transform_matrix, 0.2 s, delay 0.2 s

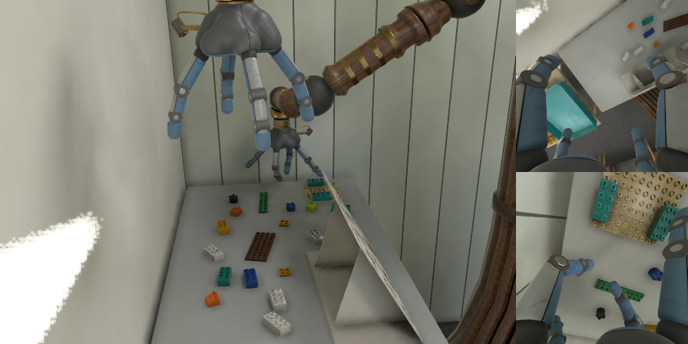R 411 -730 78, 0 0 -100, 66 75 0, 47, tips 0 -33 179, 144 0 160, 0 33 178, -144 0 159. L 774 151 551, 0 0 -100, 0 -100 0, 195, tips 0 110 179, 110 0 179, 0 -110 179, -110 0 179. Camera 964 912 769, -25 -90 -37, -96 28 -5
right matrix: -0.754 0.657 -0.004 0.411 0.657 0.754 0.001 -0.730 0.004 -0.002 -1.000 0.078; gripper: 0.047; thumb: 0.000 -0.033 0.179; index: 0.144 0.000 0.160; middle: 0.000 0.033 0.178; ring: -0.144 0.000 0.159
left matrix: 1.000 0.000 -0.003 0.774 0.000 -1.000 0.001 0.151 -0.003 -0.001 -1.000 0.551; gripper: 0.195; thumb: 0.000 0.110 0.179; index: 0.110 0.000 0.179; middle: 0.000 -0.110 0.179; ring: -0.110 0.000 0.179

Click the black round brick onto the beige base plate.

right matrix: -0.555 0.832 0.001 0.508 0.832 0.555 -0.005 -0.725 -0.005 -0.002 -1.000 0.080; thumb: 0.000 -0.033 0.178; index: 0.147 0.000 0.157; ring: -0.146 0.000 0.157
left matrix: 1.000 0.000 -0.002 0.773 0.000 -1.000 0.000 0.151 -0.002 0.000 -1.000 0.551
